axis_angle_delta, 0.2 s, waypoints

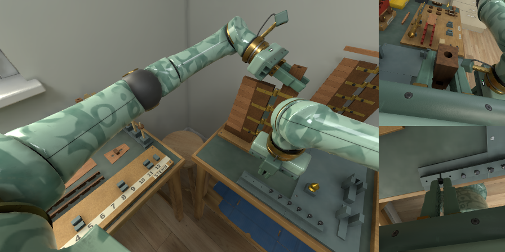R 477 -38 79, 10 -2 -99, -21 -98 0, 7. L 619 -30 276, -20 -93 -32, -98 21 0, 22. Base. Camera 183 39 483, 61 34 -71, 48 -88 0

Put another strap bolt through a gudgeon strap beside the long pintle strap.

right position: 1.7 1.7 0.7; rotation: -0.21 -0.98 -0.03 15.2; gripper: 0.0
left position: -0.1 0.0 0.1; rotation: 0.16 0.87 0.47 0.3; gripper: 2.0
base: 0.0 0.0 0.0
